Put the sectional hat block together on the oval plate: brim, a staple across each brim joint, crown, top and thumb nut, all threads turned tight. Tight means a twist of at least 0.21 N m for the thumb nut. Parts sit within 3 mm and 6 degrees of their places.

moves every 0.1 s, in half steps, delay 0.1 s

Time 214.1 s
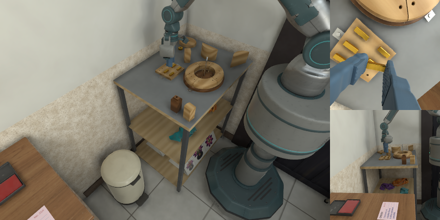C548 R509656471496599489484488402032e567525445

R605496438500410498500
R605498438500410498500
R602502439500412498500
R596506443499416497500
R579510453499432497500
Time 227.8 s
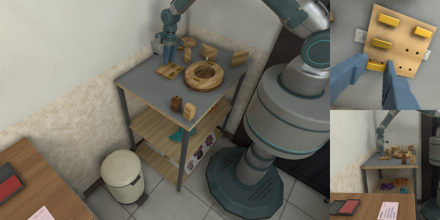C548 R503666494491599491436487424032e565538457

R602436480500538500500
R620466477499544499500
R629494474498546499500
R625508475498546499500
R600526479499536497500
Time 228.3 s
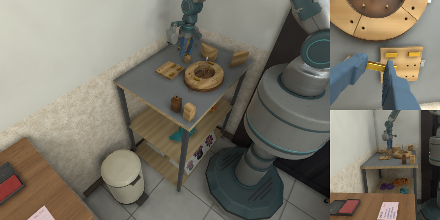C548 R528653489488599494415486449032e581517452

R568534485499524497500
R534526493501512498500
hold
hold
hold
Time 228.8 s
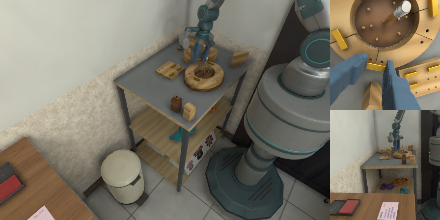C548 R543659486487599497407487466032e586514453

hold
hold
R503504499500498500500
R503512499500496500500
R503514499
R503512499
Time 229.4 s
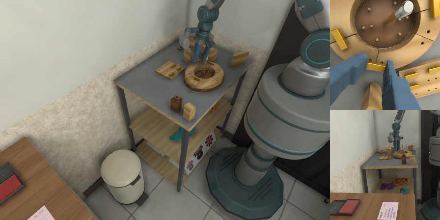C548 R543660486488599496407487465032e585515454

R503514499
R501516498
hold
R501502498
R501502498
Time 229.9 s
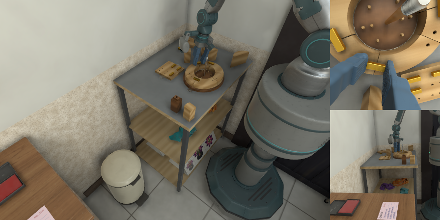C548 R543664486489599497407488465032e584517455

hold
R501502498499500502510
R501500498500500500506
R500498500
hold
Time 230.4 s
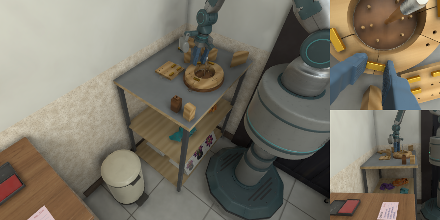C548 R543664486489599497407489465038e584517455

hold
hold
hold
R501468498
R493440497499496502500
R453436488499474502500
